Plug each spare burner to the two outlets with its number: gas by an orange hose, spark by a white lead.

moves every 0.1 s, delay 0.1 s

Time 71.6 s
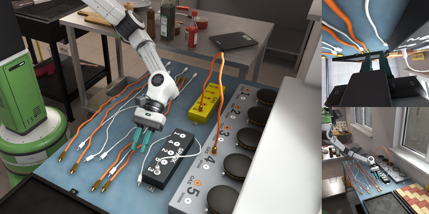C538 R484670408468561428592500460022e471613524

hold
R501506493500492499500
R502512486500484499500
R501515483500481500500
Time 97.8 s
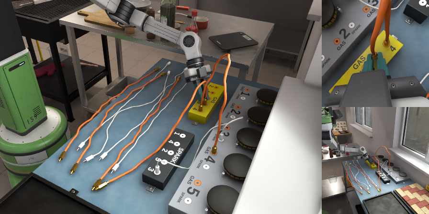C538 R544671477524579443407501462013e461609552

R500496501499501500500
hold
R500496501499500500510
hold
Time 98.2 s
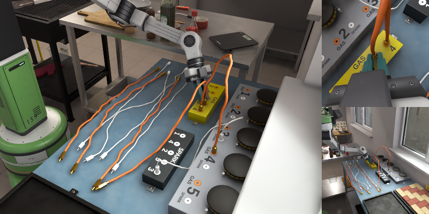C538 R544671477523579444407500463013e461609552

hold
hold
R499500501
hold
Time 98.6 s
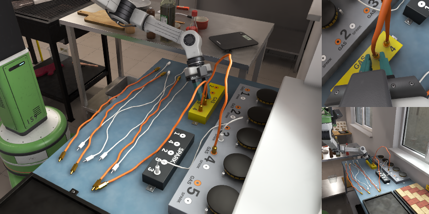C538 R544669477523579443407500462023e461608552

hold
hold
R497489504e499494509
R493477508e498489517
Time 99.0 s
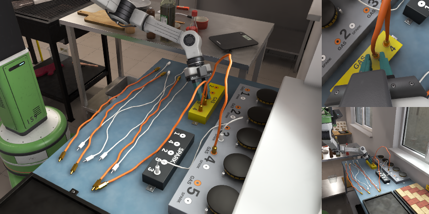C538 R544669478523579443407500462023e461609552

R489466509501497503500
R484463505502494507500
R481464498503491511500
R478469491503489514500
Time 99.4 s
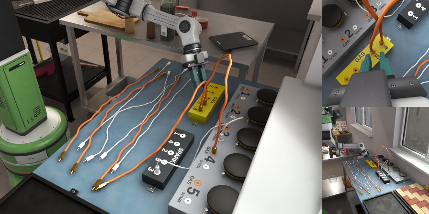C538 R539655480522581446410495457023e460603560

R477474484503488516500
R476478480503488516500e517483498
R475483476503487515500e518485493
R475487474503487515500e518489489
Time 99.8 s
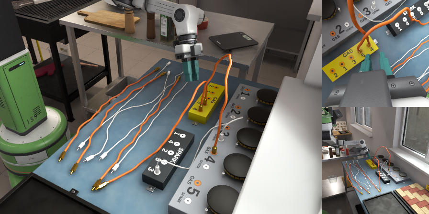C538 R530645474512587453422479441023e465595562

R476490471503487516500
R476492470503487516500
R476494469503488515500
R477496469503488515500
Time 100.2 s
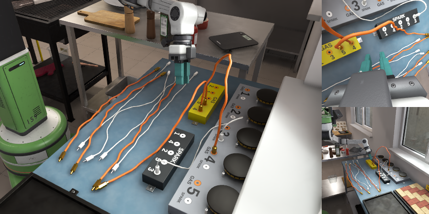C538 R519641462501591458440467427023e472592556

R478498469504487515500e516498475
R478498469504487515500e515498474
R478499468503487515500e513501473
R478500468503487515500
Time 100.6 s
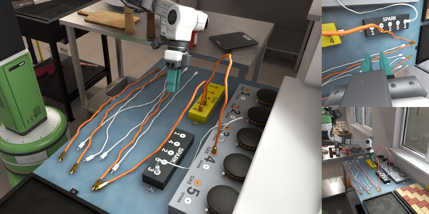C538 R511640450490592462460461417023e479591546

R478501468503487515500
R478502468503488515500
R478504468503488515500
R478505469503487515500e503508474
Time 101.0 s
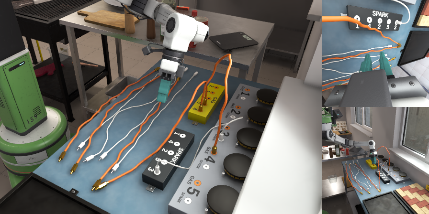C538 R501641435475590463488459410023e483594534

R478506469503487515500e502508475
R479507470503487515500e500510475
R478509470503487515500e497512475
R478511470503487515500
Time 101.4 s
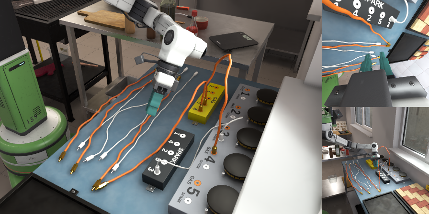C538 R492644422463585461514464408023e484598523

R479513471503487515500
R479516472503487515500
R479518473503488515500
R480520474503488515500
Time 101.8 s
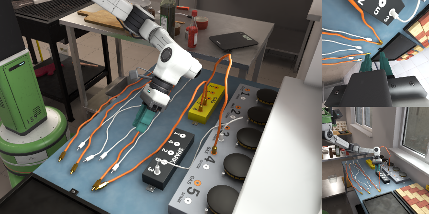C538 R484649412454578458535473410023e481604513

R481523476503487514500
R482526478503487514500e486516485
R484528481503487515500
R486529484503488514500
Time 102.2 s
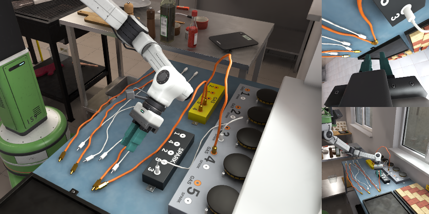C538 R476660400445568452557488419023e475611505

R488526488502490511500
R491520492501493507500
R496511496501496503500
hold
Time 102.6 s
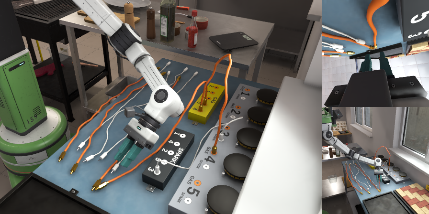C538 R471670396442562446568500427023e469617500

hold
hold
hold
R490506488499502500504
R481513477499503500500
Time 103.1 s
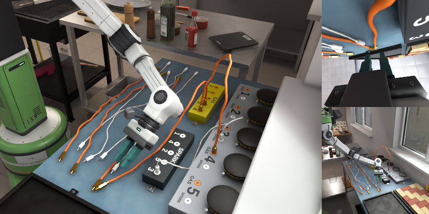C538 R471670396443562446568500427023e468617499

R478518476
R484518484
R490515492500500500500
R495511496
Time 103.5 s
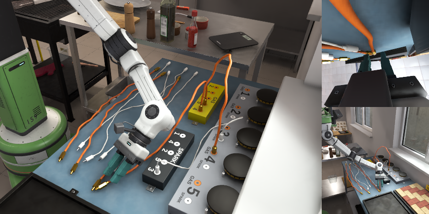C538 R463678387441561448566500425027e465618490

R499506499
R500503500
hold
R499500499
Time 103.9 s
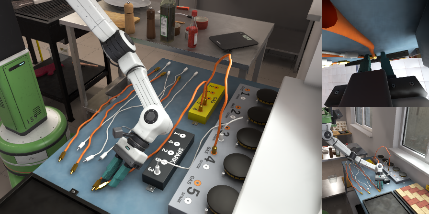C538 R463680386441561448566500425027e464619488

R498499498
R497499497
R495499496
R493500494
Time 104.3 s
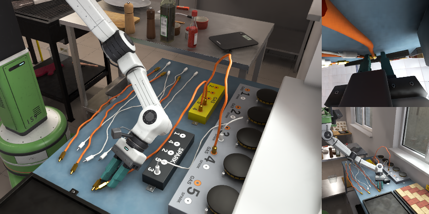C538 R462680385441561448566500425027e464619488

R493501494e500498496
R496502496
hold
hold
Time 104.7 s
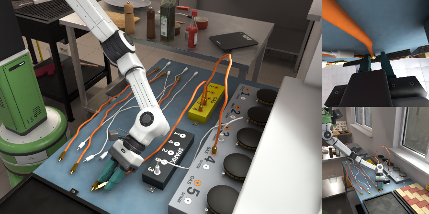C538 R460680383441561448566500425027e464618486

hold
R499501500500500500473
hold
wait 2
R499500500
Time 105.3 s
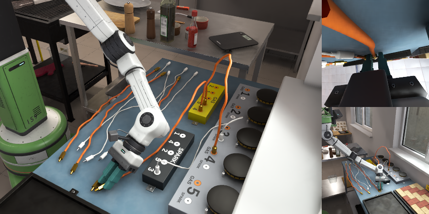C538 R459680383441561448566500425013e463618486

hold
hold
hold
R500500500500500500510
R500500500500500500508
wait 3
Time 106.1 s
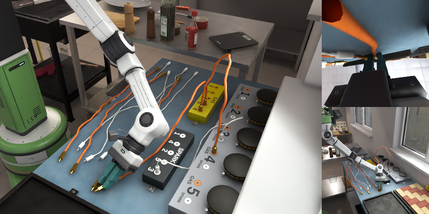C538 R459680383441561448566500425012e463618486

hold
R498500499
R496499497
R496499497
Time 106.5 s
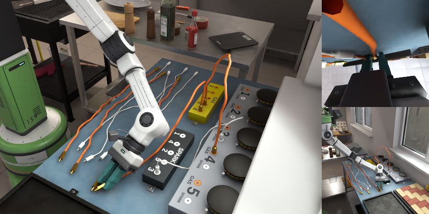C538 R459680383441561448566500425020e463618486

R498500498
hold
R500500500500500500480
hold
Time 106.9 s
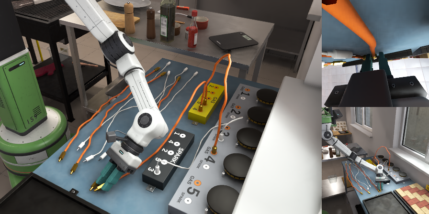C538 R458680382441561448566500425020e463618485

hold
hold
hold
hold
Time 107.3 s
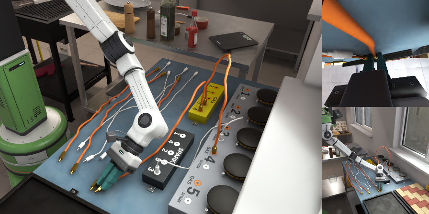C538 R458680382441561448566500425012e463618485

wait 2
R500497500
R500493500500500499500
R500484500501501497500
R501475500502503494500
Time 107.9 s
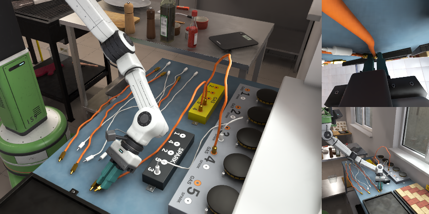C538 R458679382441562448566499425012e463618486

R503468500503505489500
R505464501504506485500e528475503
R508463501505507484500
R512464500505508483500
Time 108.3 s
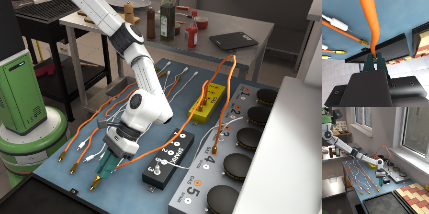C538 R460665382450574455560492420012e471612489

R516466500505508483500
R520468500506508483500
R525471500506508483500
R528475499505507483500
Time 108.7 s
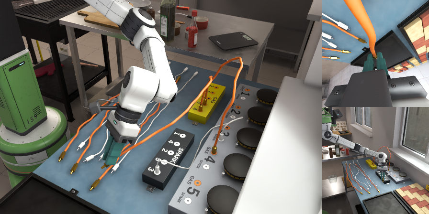C538 R466653383463586465549486414012e482598485

R531480499505507483500e514465487
R534485499505507483500e511468486
R536489499505508483500e508470486
R537493500505508483500
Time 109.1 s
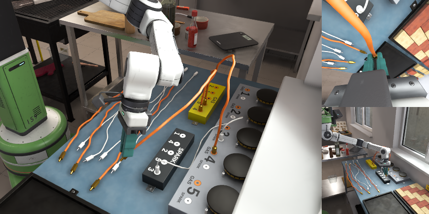C538 R479645382482595474536482408012e488584480

R538495499505507483500
R538498499505507483500
R538500500505507482500
R537502500505508482500
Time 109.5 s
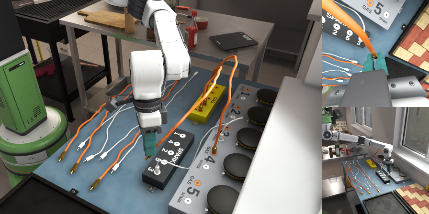C538 R497643382506598483519483403012e489575474

R537505499505508483500e498488488
R537507499505507483500e497490486
R536510500505507482500e496493487
R534514499505508482500e494499488
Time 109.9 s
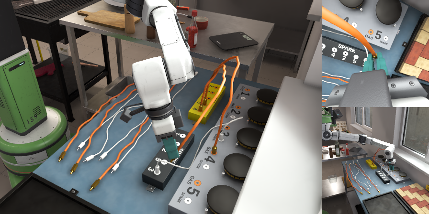C538 R512645382529595489505487401012e488570469

R531519499505508483500e492503487
R526525500505507483500e490508486
R520529500504507483500e489512486
R514532500504507484500e486515484
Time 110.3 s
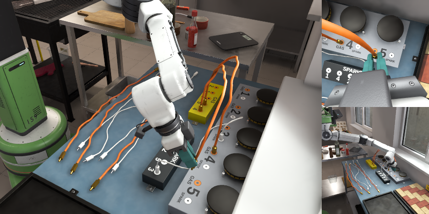C538 R525654382550586491491495400012e485571463

R507528499503505489500
R502522500
R500512500
R499505501
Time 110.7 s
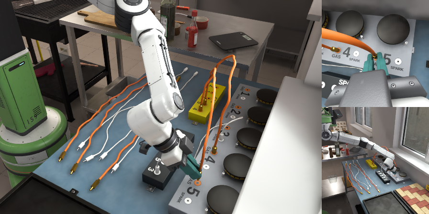C538 R528665382560579491485500401012e480577458

R499500500
hold
hold
hold
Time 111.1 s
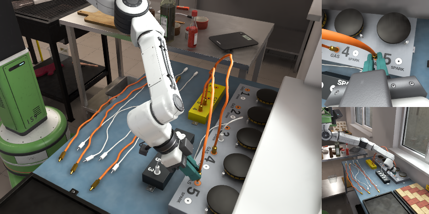C538 R528665381560579491485500401012e479577458

hold
hold
hold
hold
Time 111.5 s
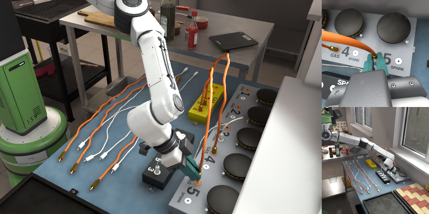C538 R528665381560579491486500401012e479577458

hold
R501502500
R501505501
R500506501
R499506500
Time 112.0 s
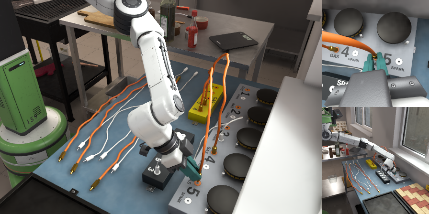C538 R528666382560579491486500401012e479578458

R499506500
R500506501
R500505501
R499504501500500500500
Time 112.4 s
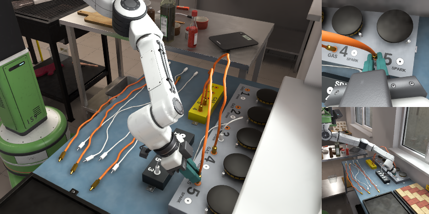C538 R528668382561579491486500401012e478579457

hold
hold
R499507501
R499511501500500500500
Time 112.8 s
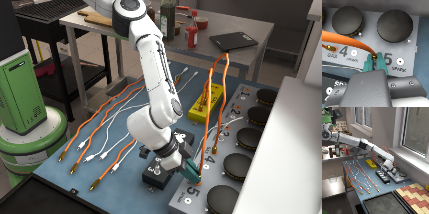C538 R528668382561578491486499401012e478580457

R498512501
R498514501500500500500
R498516501
R498516501500500501500
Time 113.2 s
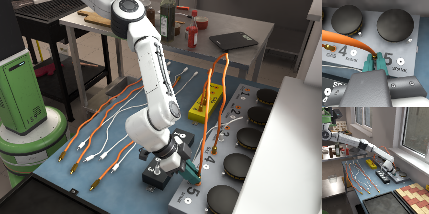C538 R528670382563577490486499401012e477581456

R498515502
hold
hold
hold
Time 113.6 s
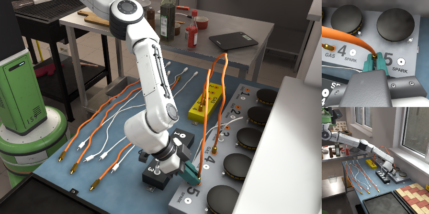C538 R528671382565576490486499401012e476581456

hold
R499506501501501505500
R500498500
R500496500501500505500
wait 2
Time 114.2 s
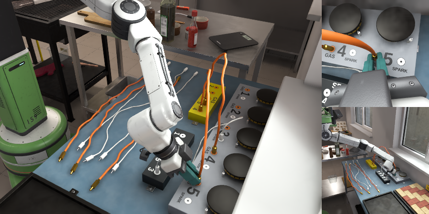C538 R528670382560579491485500401012e477581457

hold
R499496500500500500512
hold
hold
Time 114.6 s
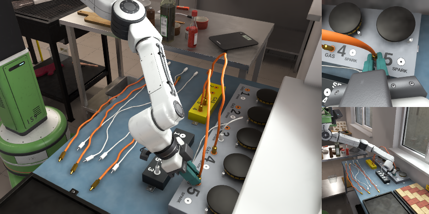C538 R528670382560579491486500401012e477581457

hold
hold
hold
hold
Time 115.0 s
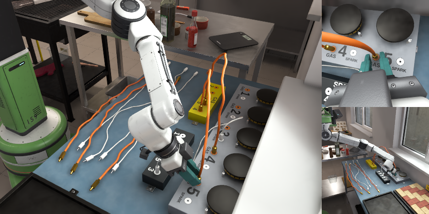C538 R528669381560579491486500401024e477581457

hold
R494490502
R489478504e515482511
R485466509500503502500e524474521
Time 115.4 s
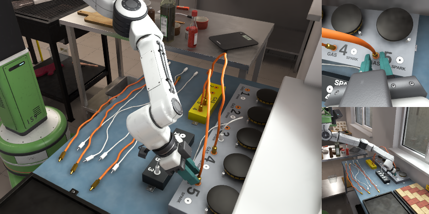C538 R526667382560579491486499401024e478580458

R481463515501507505500e528471532
R481462523502511509500
R482466528504514511497
R485471534504515512500
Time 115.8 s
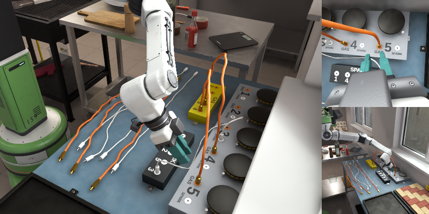C538 R520654387554583486477499403024e489569470

R487476539505515512500e518481549
R490481543505516512500e515482551
R491485544506516511500
R493491546507516511500
